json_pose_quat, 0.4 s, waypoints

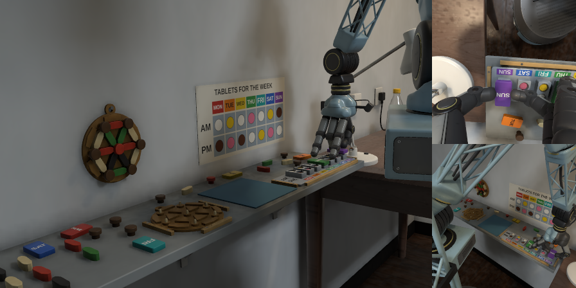R 317 -486 41, 0 -1 -100, 32 95 -1, 25, tips 0 -27 159, 30 115 165, 0 22 160, -30 116 165. Camera 169 947 340, 37 -91 -19, -93 -37 -4
{"arm": {"position": [0.317, -0.486, 0.041], "rotation": [0.001, 0.162, 0.987, -0.005], "gripper": 0.025, "thumb": [0.000, -0.027, 0.159], "index": [0.030, 0.115, 0.165], "middle": [0.000, 0.022, 0.160], "ring": [-0.030, 0.116, 0.165]}}

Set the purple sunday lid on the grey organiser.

{"arm": {"position": [0.317, -0.486, 0.031], "rotation": [0.005, 0.159, 0.987, -0.011], "gripper": 0.010, "thumb": [0.000, -0.025, 0.157], "index": [0.030, 0.120, 0.161], "middle": [0.000, 0.019, 0.159], "ring": [-0.030, 0.121, 0.160]}}
